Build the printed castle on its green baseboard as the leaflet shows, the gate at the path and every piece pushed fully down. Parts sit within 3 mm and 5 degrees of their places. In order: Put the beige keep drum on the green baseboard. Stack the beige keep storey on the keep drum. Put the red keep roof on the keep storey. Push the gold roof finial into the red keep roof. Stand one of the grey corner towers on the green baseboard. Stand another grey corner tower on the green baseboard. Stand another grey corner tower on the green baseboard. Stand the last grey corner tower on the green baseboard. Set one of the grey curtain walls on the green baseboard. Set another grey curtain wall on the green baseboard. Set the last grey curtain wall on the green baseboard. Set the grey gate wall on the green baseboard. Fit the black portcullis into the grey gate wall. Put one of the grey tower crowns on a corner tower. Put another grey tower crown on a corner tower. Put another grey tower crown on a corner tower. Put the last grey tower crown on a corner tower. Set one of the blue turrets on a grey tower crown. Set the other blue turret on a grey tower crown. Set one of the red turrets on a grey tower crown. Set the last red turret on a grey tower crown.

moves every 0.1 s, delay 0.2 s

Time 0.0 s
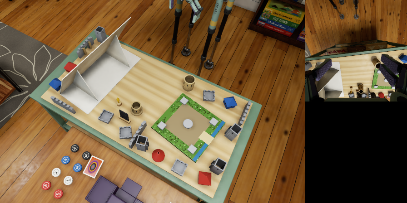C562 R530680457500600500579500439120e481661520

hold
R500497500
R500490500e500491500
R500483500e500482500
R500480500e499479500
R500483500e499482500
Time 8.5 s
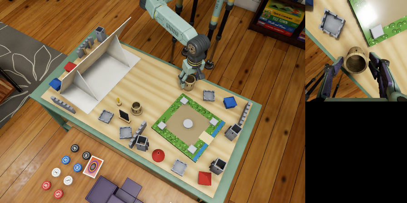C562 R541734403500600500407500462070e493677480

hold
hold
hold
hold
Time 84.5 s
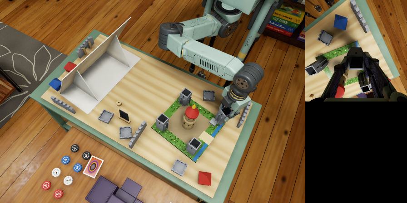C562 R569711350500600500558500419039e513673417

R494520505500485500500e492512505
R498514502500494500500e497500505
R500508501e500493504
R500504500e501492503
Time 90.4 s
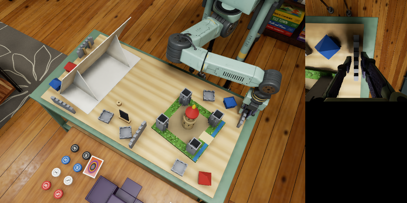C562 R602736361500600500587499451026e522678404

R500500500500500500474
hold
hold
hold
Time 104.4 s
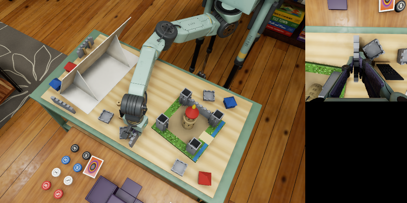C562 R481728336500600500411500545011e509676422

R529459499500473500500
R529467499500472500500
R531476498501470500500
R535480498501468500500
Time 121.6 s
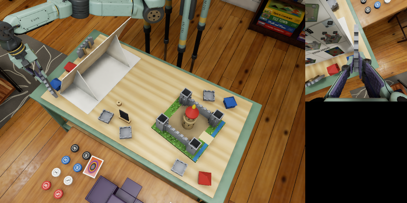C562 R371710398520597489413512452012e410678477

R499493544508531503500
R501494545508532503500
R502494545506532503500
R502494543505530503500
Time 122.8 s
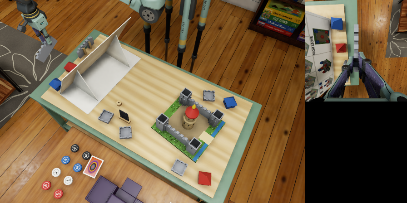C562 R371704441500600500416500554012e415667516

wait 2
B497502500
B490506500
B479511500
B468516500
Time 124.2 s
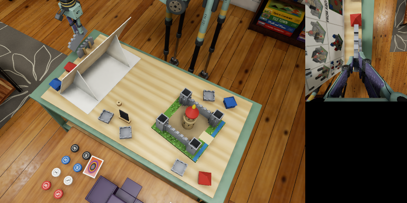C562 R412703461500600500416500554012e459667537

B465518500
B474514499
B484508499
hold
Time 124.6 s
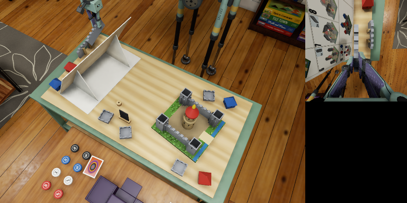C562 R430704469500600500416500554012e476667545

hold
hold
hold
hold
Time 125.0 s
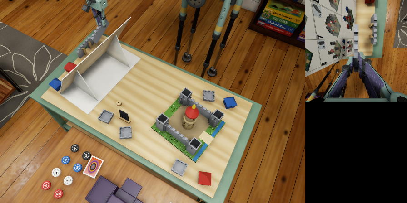C562 R432704471500600500416500554012e477667545

hold
R505498504
R512496509
R522493517499501501500
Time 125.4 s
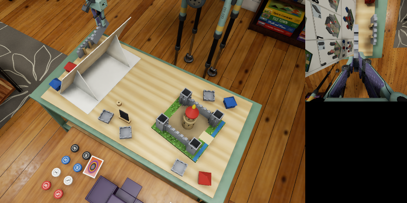C562 R432704471500600500416500554012e477667546

R531490523498501501500
R537488527498501501500e517500538
R542487527498501501500e518503538
R545489525498501501500
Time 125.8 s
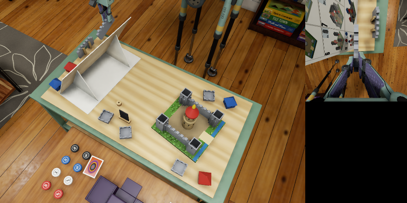C562 R443700479497600498417499555012e484665560

R548492522498501500500
R549496517498501500500
R551499511498501500500
R553500503498501500500
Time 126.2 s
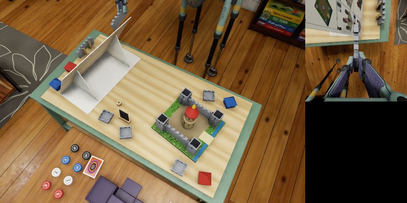C562 R463696489494600495417498556012e494665575

R553500496498501501500
R550500486498501501500e498498496
R547500478498501500500e485500483
R543500470498501500500e473502469
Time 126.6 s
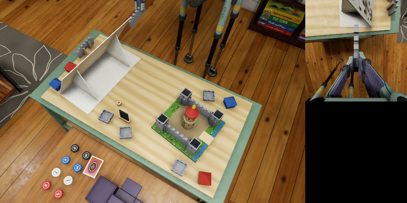C562 R486696489491599492419498558011e498664579

R539500464498501501500e470498459
R535500458497501501500e470495450
R530500456497501501500e473495445
R527500453497501501500e479491441
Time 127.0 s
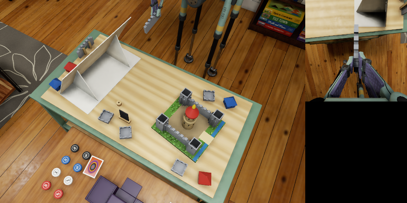C562 R504696476489599490420497559012e486662562

R524500451497501501500e485491440
R521499451497501501500e488494440
R518499449497501502500e490499436
R515500450497501502500e496500441
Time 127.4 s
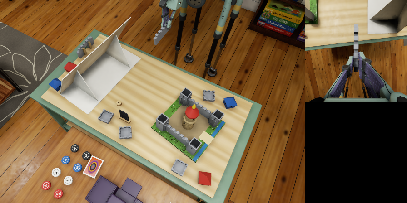C562 R515696455487598486421498561012e479659535

R514500448496501502500e499504441
R512499448e504502447
R511500447497500502500e507504447
R509500447496501502500e509508448
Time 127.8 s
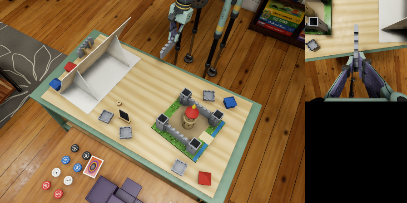C562 R522696433484597483422498562012e479659509

R507500447496501502500e512504455
R506500446497501502500e517499459
R505500446496501502500e519498462
R503500446496501502500e521499464
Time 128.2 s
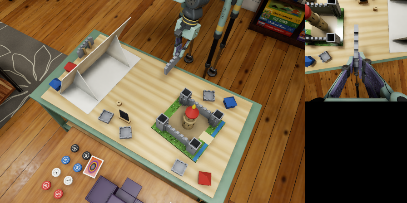C562 R526696409482596481423498563012e485660488

R501500448496501502500e522500466
R499501450496501502500e521504468
R498505452497500502500
R497516462497500502500
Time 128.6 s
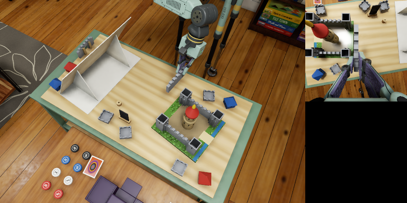C562 R528696386479595477424499565011e494661472

R496523475
R496521487
R497515495
R498509499
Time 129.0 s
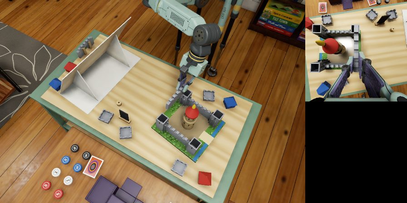C562 R527704372477594475424499565011e498665465

R499505501
hold
hold
hold
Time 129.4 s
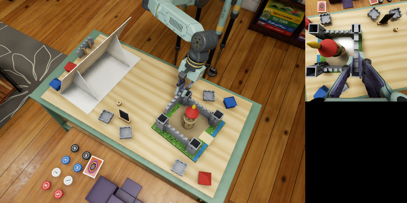C562 R526707371477594474424499565011e497666465

hold
R500500500
R500502499500501500500
R500504499
R501505499
R501505500
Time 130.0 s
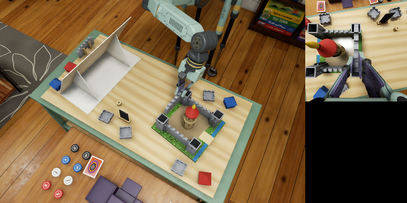C562 R526708371477594475425499566012e497667464

R500505500
R499505500
R500505500
R500505500
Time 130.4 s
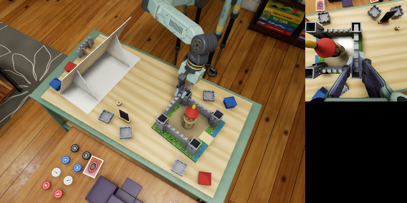C562 R526711371477594475425499566011e497668464

R500506500
R500506500
R500505500
R500505501
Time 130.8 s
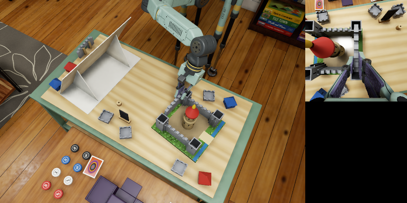C562 R527713371477594475425499566011e496669464

R500506501
R500506500
R500505500
R500505500
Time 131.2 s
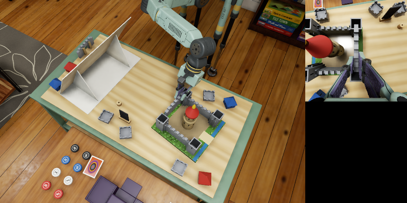C562 R527716371477594475425499566011e496670464

R500504500
R500503500
hold
hold
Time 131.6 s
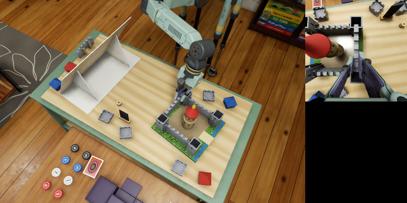C562 R527718371477594475425499566011e495671464

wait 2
R500502500
R500505500
R500511500
R500516500
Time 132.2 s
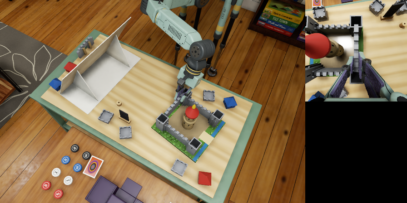C562 R527719371477594475425499566011e495671464

R500518500
R500518500
R500515500
R500512500
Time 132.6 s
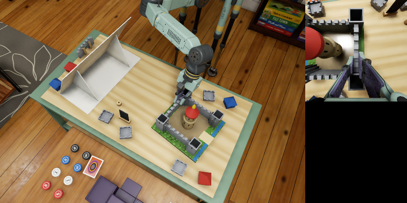C562 R527726371477594475425499566011e494674464

R500508500
R500506500
R500504500
R501505501
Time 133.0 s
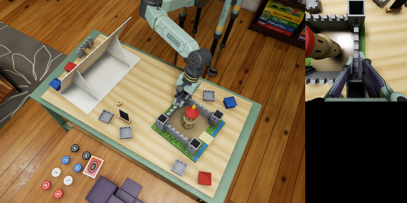C562 R526730371477594475424499565011e493676464

hold
hold
hold
R501498501
R501493501
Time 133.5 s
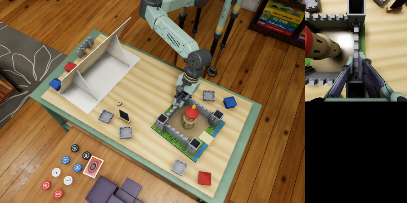C562 R526731371477594475424499565011e493676464

R500486500
R500482500
R500482500
R500483500
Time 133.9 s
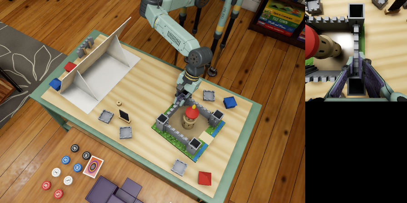C562 R527726371477594475425499566011e494674464

R500482500
R500483500
R500484500
R500483500
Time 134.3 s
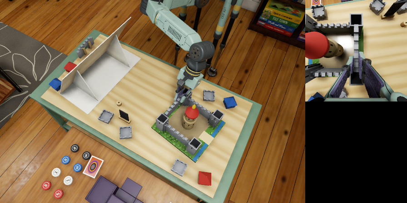C562 R527718371477594475425499566011e495671464

R500483500
R500483500
R500485500
R500488500
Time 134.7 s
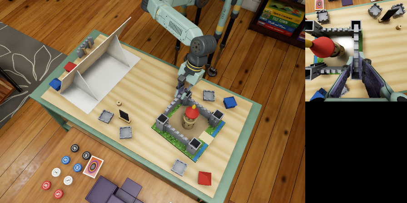C562 R527711371477594475425499566011e497667465

R500493500
hold
hold
hold
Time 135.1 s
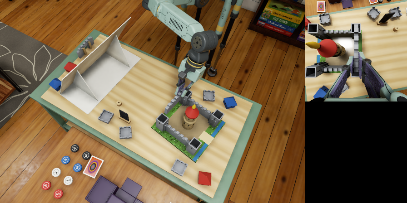C562 R526707371477594475425499566011e498666465

R501502500500501500500
R502504500
R501505500
R500505500499500499500
R500505500
R500505500500500500500
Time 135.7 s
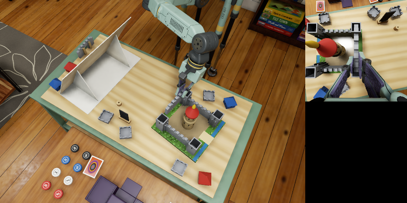C562 R527709371477594475425499566011e497667465

R500506500
R500506500
R500505500
R500505500
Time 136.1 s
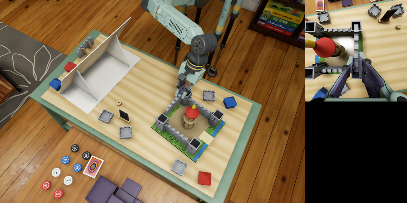C562 R527712371478594475425500566011e497668464

R500505500
R500506500
R500506500
R500505500
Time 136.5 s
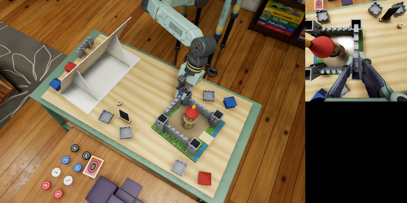C562 R527714371477594475425500566011e496669464

R500505500
R500505500
R500506500
R500508500
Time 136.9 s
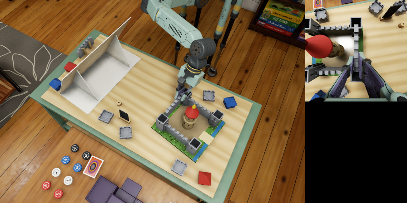C562 R527716371477594475425500566011e496670464

R500500500
hold
hold
hold
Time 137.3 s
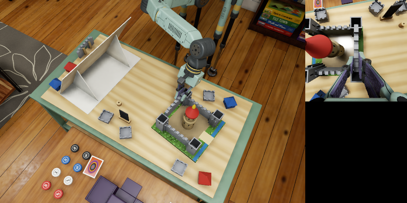C562 R527716371478594475425500566011e496670464

hold
hold
R500495500
R500489500
R500484500
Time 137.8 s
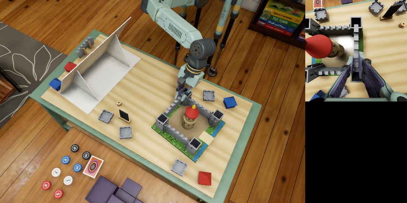C562 R527716371477594475425500566011e496669464

R500483500
R500485500
R500487500
R500492500
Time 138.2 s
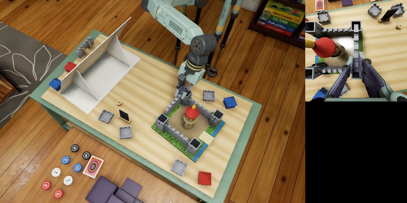C562 R527710371478594475425500566011e497666465

hold
hold
hold
R497498503e497503501
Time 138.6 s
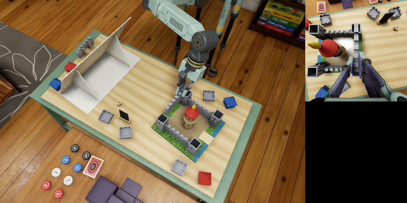C562 R527707371478594475425500566011e498665465

R493495506e493506504
R484497514e485509510
R477501520e479508518
R475510521
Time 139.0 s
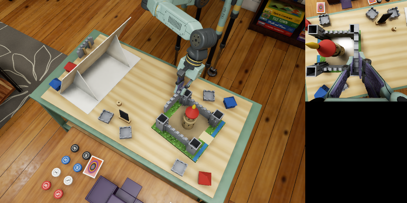C562 R523706374477594475425500566011e494668467

R479520518
R486532512
R493540506
R497542503
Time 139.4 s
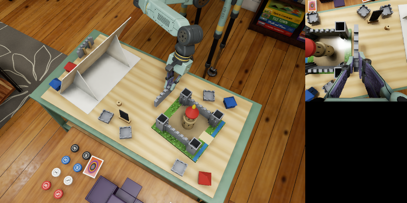C562 R514714382478594474425500566011e485673476

R499538502
R499526501
R500515501
R500507500
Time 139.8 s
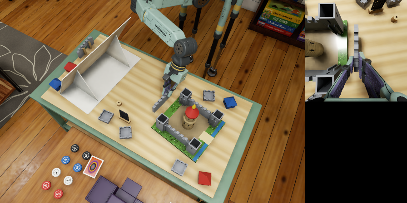C562 R513730383477594475425500566011e482680477

R500503500
R500501500
hold
hold
